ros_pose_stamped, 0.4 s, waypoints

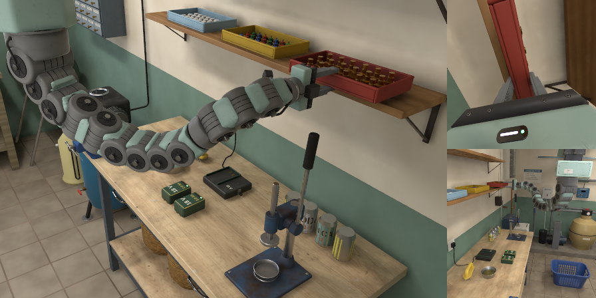R 576 636 1534, -2 100 0, 0 0 100, 39. Base. Camera 1263 -254 1906, -69 53 -49, 59 81 3
pose: {position: {x: 0.5762, y: 0.6359, z: 1.5344}, orientation: {x: 0.006, y: -0.707, z: -0.708, w: 0.007}}
gripper: {position: 0.0393}
base: {forward: 0.0000, left: 0.0000, turn_left: 0.000}

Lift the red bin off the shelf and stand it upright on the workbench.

pose: {position: {x: 0.4875, y: 0.5011, z: 1.5273}, orientation: {x: 0.008, y: -0.695, z: -0.719, w: 0.008}}
gripper: {position: 0.0011}
base: {forward: 0.0000, left: -0.0001, turn_left: 0.000}
